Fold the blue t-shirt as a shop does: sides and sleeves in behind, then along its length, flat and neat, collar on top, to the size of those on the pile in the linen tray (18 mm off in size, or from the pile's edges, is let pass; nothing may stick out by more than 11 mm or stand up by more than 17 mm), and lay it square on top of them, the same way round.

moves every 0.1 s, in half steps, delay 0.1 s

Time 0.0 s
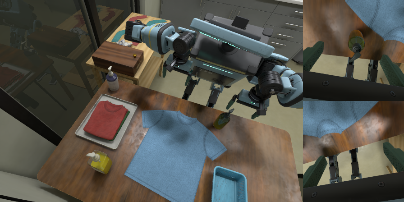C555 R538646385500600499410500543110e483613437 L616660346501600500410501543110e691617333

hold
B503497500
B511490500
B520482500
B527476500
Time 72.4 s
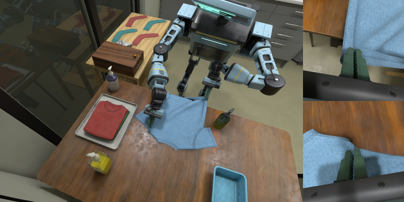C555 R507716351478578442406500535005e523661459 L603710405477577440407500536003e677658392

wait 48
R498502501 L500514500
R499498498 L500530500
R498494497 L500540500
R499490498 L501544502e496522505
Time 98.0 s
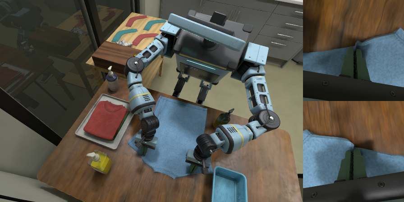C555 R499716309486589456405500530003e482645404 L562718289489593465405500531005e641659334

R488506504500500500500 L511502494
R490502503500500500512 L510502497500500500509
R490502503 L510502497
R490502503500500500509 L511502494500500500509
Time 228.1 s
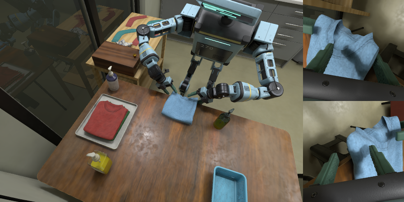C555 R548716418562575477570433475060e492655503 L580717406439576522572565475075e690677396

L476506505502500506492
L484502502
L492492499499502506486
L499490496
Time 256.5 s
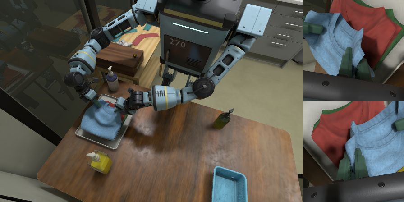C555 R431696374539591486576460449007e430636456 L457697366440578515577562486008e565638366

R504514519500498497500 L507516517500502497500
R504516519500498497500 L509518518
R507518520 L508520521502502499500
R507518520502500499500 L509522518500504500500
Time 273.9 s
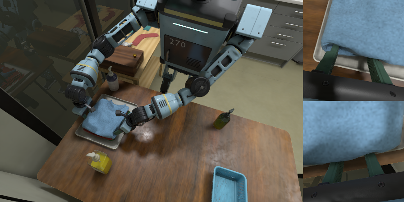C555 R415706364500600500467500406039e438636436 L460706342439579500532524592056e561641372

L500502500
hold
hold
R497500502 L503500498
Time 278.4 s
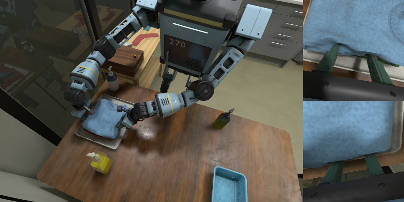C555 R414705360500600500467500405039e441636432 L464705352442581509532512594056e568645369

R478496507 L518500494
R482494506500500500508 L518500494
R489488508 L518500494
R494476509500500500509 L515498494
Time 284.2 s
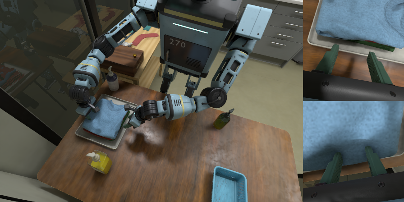C555 R420702362500600500467500405045e438637437 L474695348442581509532512594056e580647360

R498472501
R497472502
R500474503
R503478510
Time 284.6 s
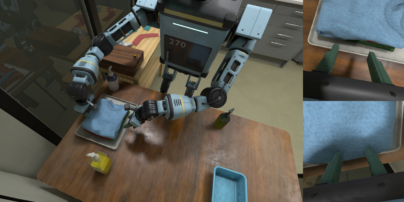C555 R420696362500600500467500405045e436635438 L474695348442581509532512594056e581647360

R505478516
R505482521
R508484521
R507488520
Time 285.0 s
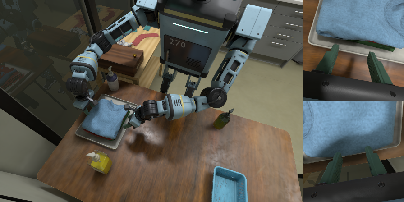C555 R421691365499600500467499405045e434633443 L474695348442581509532512594056e581647360

R505492516
R503496510
hold
hold
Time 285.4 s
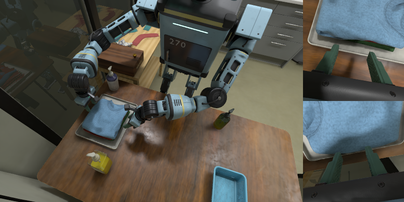C555 R422689369499600500467499405045e432633447 L474695348442581509532512594056e581647360

R508502497 L492498506502498499500
R516502495 L484496512504496499500
R524502495 L478496514504494499500
R525504494 L476496515504494499500
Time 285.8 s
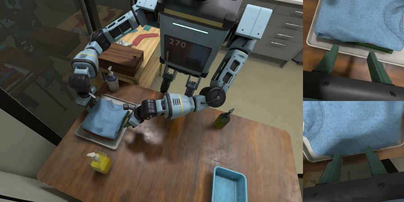C555 R424689368500600500467500405045e432634446 L472695349443581509531511595056e579646360

R527506493 L473494517504492499500
R528508491 L473496520506490501500
R527510493 L474496519506490501500
R525512494 L476498515506490498500
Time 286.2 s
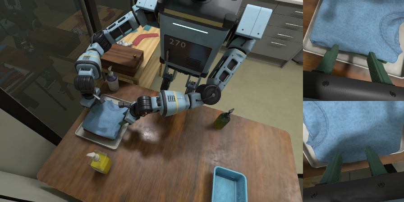C555 R430691367499600500467500405045e433635445 L466694353442581509525507597056e573645364

R521512495 L476498515506490498500
R516514495 L479500515507490500500
R512516496 L484500512507490500500
R508518497e502500496 L486502508504492499500
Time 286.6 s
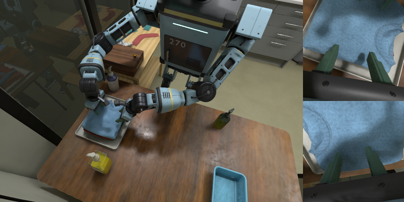C555 R434693366500600500467500405045e435637444 L461693357442581508517502598056e568644367

R504520499 L488510507503496500500
R502520499 L490518507
R503524500 L494526505
R502524499 L495530504
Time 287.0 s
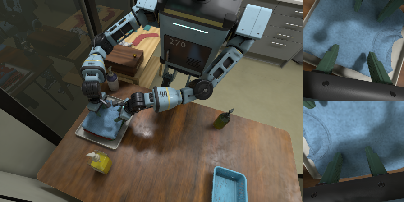C555 R436698365500600500467500406045e436638443 L459695358442581508514500599056e565644370

R502522499 L497530502
R502518499 L497524502
R500510500 L500514500
hold
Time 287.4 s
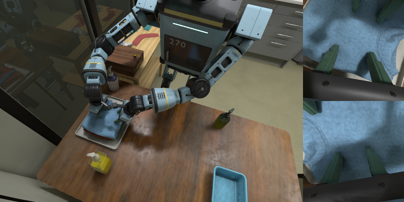C555 R436702365500600500467500405045e437639443 L458701359442581508514500599056e563644373

hold
hold
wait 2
R500504500 L499504498
R500506500 L499506498
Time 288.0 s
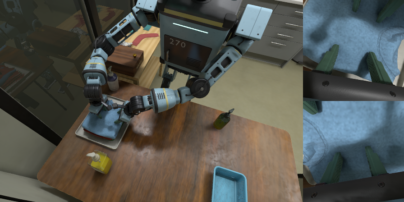C555 R436703365500600500467500406045e437640443 L458702359442581508514500599056e563645373

R500506500 L498504501
hold
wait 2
L500502500
R500504500 L500504500
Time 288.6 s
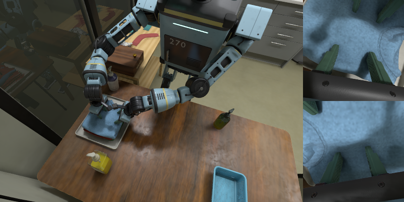C555 R436704365500600500467500405045e437640443 L458703359442581508514500599056e563645374

R500508500 L500506500
L500506500
hold
hold
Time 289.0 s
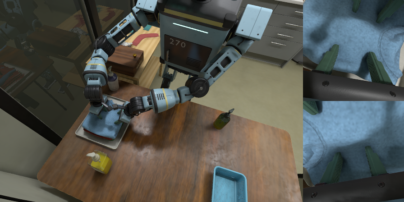C555 R436704365500600500467500406045e437640443 L458704359442581508514500599056e563645374

hold
R500506500 L500504500
R500508500 L500508500
R500508500
hold
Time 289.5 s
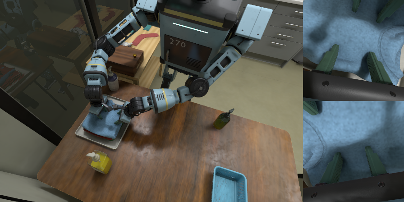C555 R436705365499600500467499406045e437641443 L458705359442581508514500599056e562645375

hold
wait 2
Le500494493
Le500488487
Le499486486
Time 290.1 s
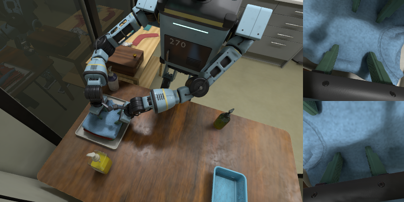C555 R436705365499600500467499406045e438641443 L458705359442581508514500599056e562644374

Le499484486
hold
Le497484490
R498504501 L497502500
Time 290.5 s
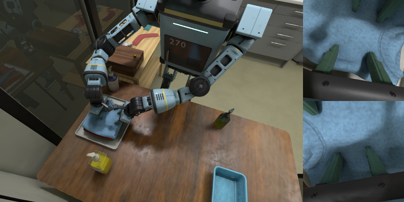C555 R436705365499600500467499406045e437641443 L458705359442581509514499599056e562642371

R497504502 L496502498
R494504502 L494502502
R492504503 L494502502
R492504503 L494502502
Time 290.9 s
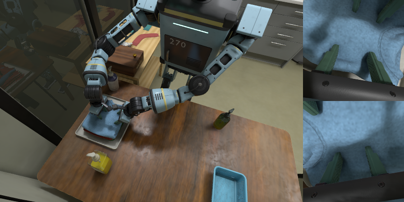C555 R436705365500600500467499405045e437641443 L457705359442581508514499599056e561640371

R492504503 L494502502
hold
hold
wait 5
R497498502 L498492501
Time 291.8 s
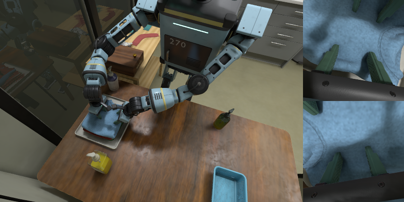C555 R435705365500600499467499405045e437640443 L456705359442581508514500599056e560639372

R497490502 L498482501
R497484500 L502476499
R500480500 L503474498500500500503
R502476499 L506476498499500498500
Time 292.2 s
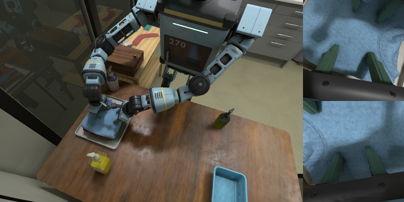C555 R434703366500600500467500406045e437640443 L456702359442581508514500599056e562639370

R502474499500500500507 L506478498497502500507
R500474500 L510480497497504500500
R497474502502500499514 L517482493497506500505
R493472500 L520482490497506500500
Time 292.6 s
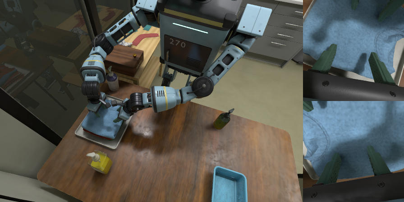C555 R434698366499600500467500405052e435638444 L458697359443581508515501599063e565637366

R492472499500500500508 L524484489496506498505
R490474500 L529486489494506499500
R487476502500500500507 L532488486494506499505
R484476502 L535490484496506498500e535492469
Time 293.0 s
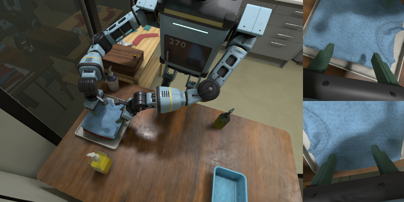C555 R433691366500600500467500405068e434635444 L463693356443582508520505598073e570637360

R483478500500500500506 L535492484497506500504
R483482500 L534496485497504500500
R483484500500500500504 L532498486497504500503
R484484502 L530498487497504500500
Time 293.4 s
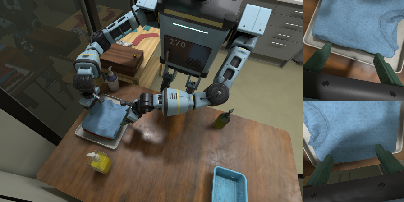C555 R429687366500600500467500405081e433633444 L471691353444583507523507597082e578636354

R487488502 L526500488497504500500
R493494500 L515500494
hold
hold
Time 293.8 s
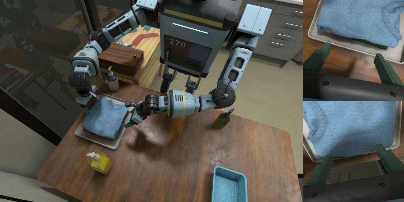C555 R426684366500600500467500405085e432632444 L477691350444583507526509596085e583636351

hold
R510500493 L506500498
R518500487500500500496 L514500495500500500503
R523502483 L520500493
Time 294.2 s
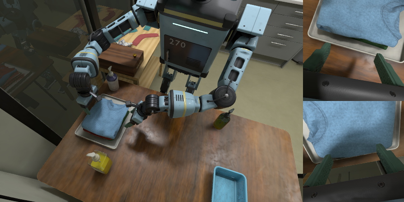C555 R428684365500600500467500405084e432632444 L477690350444583507526509596087e584636351

R526502481500500500497 L524500492499502498500
R526502478 L527500493
R528502477500500500497 L528500491498502501504
R532504476 L531500492
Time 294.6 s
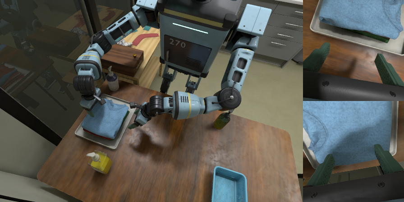C555 R433684361500600500467500405075e435633440 L483690349445583507527510596093e589636349

R534504475500500500496 L533500491498502501503
R535506474 L533500491e530494487
R537508473500500500496 L533498491499502498500
R537508473 L530498490
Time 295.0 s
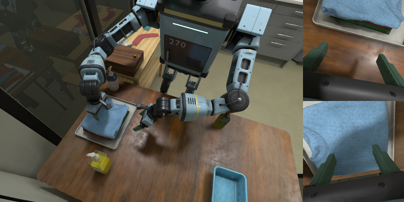C555 R441685355500600500467500405067e438634434 L490690347444583507528511595095e596636346

R537508473500500500496 L528500491500502500503
R539510471 L527500493
R540510470500500500496 L524500492498502501500
R540512473 L521500495
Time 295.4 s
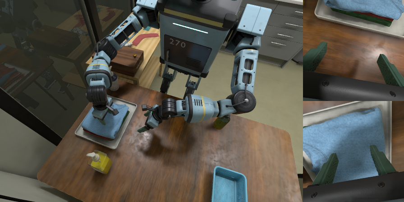C555 R449687349500600500467500405059e443635428 L496690345445583507529511595098e602636345

R540512473500500500497 L516500495
R543516471 L510500497
R546518468500500500497e529500469
R541520472e529500471 L500500500
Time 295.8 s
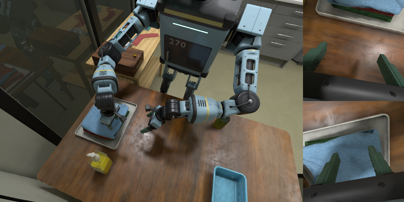C555 R459690343500600500467500405053e450636421 L499690344444583507530512595098e606636344

R535520477
R526524481
R514528489
R506528495
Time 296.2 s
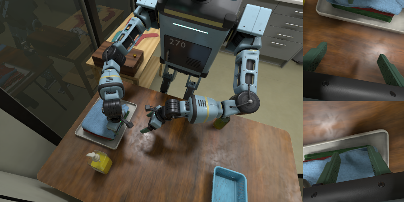C555 R466695338500600501467501405053e456637415 L499690344444583507530512595098e606636344

R502530499497500500497
R500532500
R500532500500500500500
R502530499
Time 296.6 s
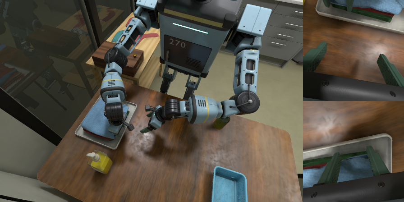C555 R466702338500600500467500405050e458639415 L499690344445583507530512595098e606636344

R499526498
R500516500
hold
R500500500
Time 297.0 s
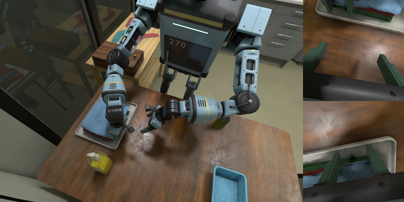C555 R466707337500600500467500406050e461641414 L499690344445583507530512595098e606636344

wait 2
R496500501
R494502502
R491502504
R491502504
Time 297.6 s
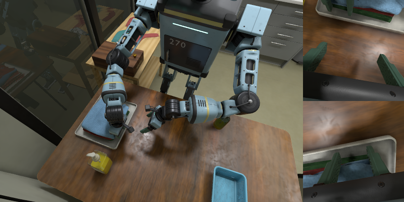C555 R466707338500600500467500406050e460641414 L499690344445583507530512595098e606636344

R488500504
R486500505
R486500505
R486500505
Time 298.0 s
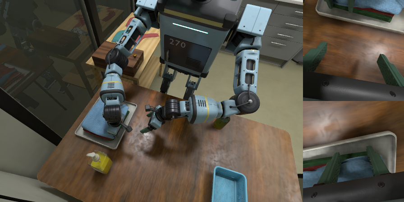C555 R463707338500600500467500406050e459641415 L499690344444583507530512595098e606636344

R486500505
R488500504
R491502504
R492502503
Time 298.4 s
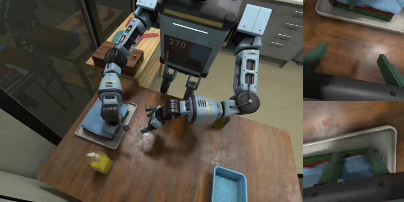C555 R460707339500600500467500405050e458641416 L499690344444583507530512595098e606636344

hold
hold
R498500501
hold
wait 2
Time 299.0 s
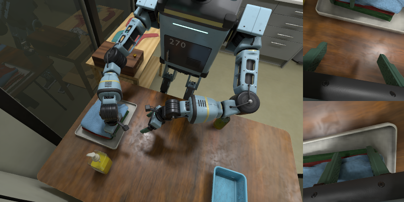C555 R459707340500600500467500406050e457641417 L499690344445583507530512595098e606636344

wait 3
R514500495
R524498489
R527496490
R520494493500500500503
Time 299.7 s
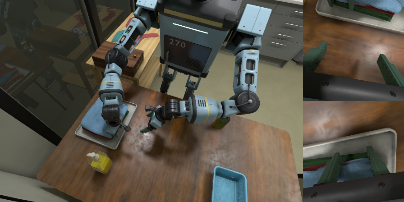C555 R463707339500600500467500406050e459641416 L499690344445583507530512595098e606636344

R510486497
R506472501
R501458502
R500452503500500500504
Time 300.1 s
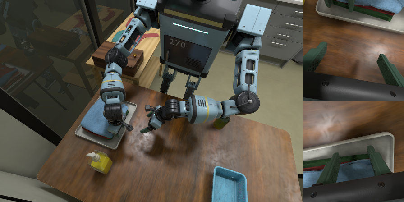C555 R465702338500600500467500406053e459640415 L499690344444583507530512595098e606636344

R500454503
R498462507500500500503
R487466512
R477468517500500500504e472484516
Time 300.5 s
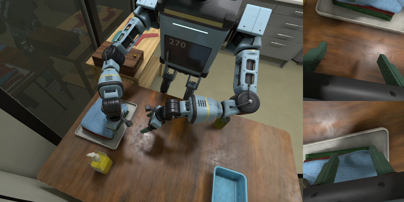C555 R464693339500600500467500406060e455637417 L499690344444583507530512595098e606636344

R465470521
R457472527502500499503
R452476533
R449478532500500500503
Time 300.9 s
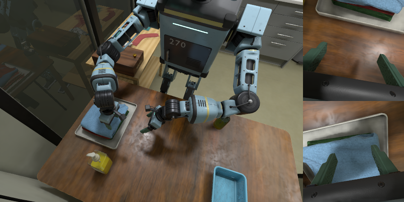C555 R456686345500600500467500406067e448634421 L499690344444583507530512595098e606636344

R449482532
R451486531500500500503
R454492532
R457496529500500500503
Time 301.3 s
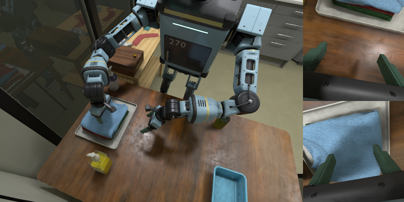C555 R445683352500600500467500406073e441633429 L499690344444583507530512595098e606636344

R460496527
R460496527
R461498529
R463498527500500500504
